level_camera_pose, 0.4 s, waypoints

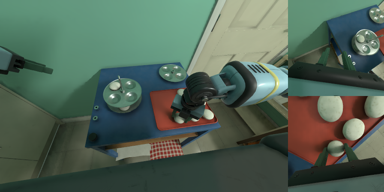R 170 422 197, 1 100 0, 87 -1 -50, 51. L -369 220 297, 29 80 52, 87 0 -49, 40. Base. Camera 1249, 0 79 61, 100 0 0
R543606299501600500587499450051 L408555324529580552587500451040 B500500500

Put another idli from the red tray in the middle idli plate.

R542599300501600500587499451046
